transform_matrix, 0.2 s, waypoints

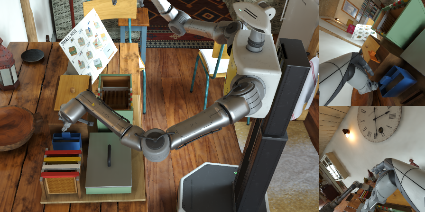R 604 -222 571, -15 92 -37, 96 23 18, 104, tips 9 -10 133, 25 112 135, 7 113 135, -11 113 131. L 818 215 185, 38 1 -93, -15 99 -5, 11, tips 15 -31 135, 16 -70 135, 7 -46 80, -11 -44 71. Base. Camera 381 1365 1379, 2 -75 -67, -99 -9 6
right matrix: -0.247 0.957 -0.155 0.604 0.326 0.233 0.916 -0.222 0.912 0.176 -0.370 0.571; gripper: 0.104; thumb: 0.009 -0.010 0.133; index: 0.025 0.112 0.135; middle: 0.007 0.113 0.135; ring: -0.011 0.113 0.131
left matrix: -0.914 -0.150 0.378 0.818 -0.158 0.987 0.010 0.215 -0.375 -0.051 -0.926 0.185; gripper: 0.011; thumb: 0.015 -0.031 0.135; index: 0.016 -0.070 0.135; middle: 0.007 -0.046 0.080; ring: -0.011 -0.044 0.071
base: 0.000 0.000 0.000

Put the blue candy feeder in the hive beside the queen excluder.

right matrix: -0.247 0.956 -0.155 0.604 0.327 0.233 0.916 -0.222 0.912 0.176 -0.370 0.571
left matrix: -0.912 -0.150 0.381 0.819 -0.161 0.987 0.003 0.214 -0.377 -0.059 -0.925 0.165; thumb: 0.015 -0.031 0.134
